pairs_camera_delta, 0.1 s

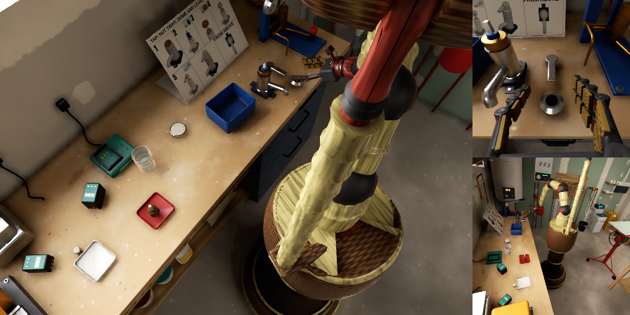R 264 -352 1388, -64 -15 75, 59 -72 37, 77. Base. Camera 2048, -2 -47 -88

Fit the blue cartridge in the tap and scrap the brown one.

position x=+0 y=+9 z=+14 rotation rx=+0.3 ry=+0.4 rz=+0.7 | base forward=+0 left=+0 turn_left=+0.0
